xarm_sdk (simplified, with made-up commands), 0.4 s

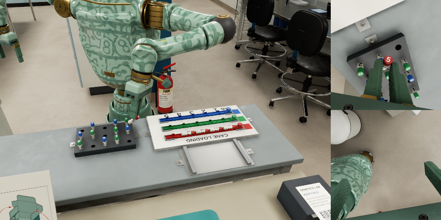R 320 -431 966, 0 0 -100, 0 -100 0, 110. L 479 323 952, 26 -11 -96, 96 2 26, 11. Base. Camera 1077 692 1457, -75 -32 -57, -39 92 0
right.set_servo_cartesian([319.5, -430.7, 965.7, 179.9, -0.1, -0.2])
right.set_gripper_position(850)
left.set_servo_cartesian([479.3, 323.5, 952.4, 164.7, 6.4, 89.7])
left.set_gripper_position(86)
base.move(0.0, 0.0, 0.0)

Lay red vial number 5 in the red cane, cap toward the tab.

right.set_servo_cartesian([319.3, -430.6, 965.8, 179.8, -0.1, -0.2])
left.set_servo_cartesian([455.9, 393.4, 944.5, 167.4, 20.9, 101.5])
left.set_gripper_position(0)
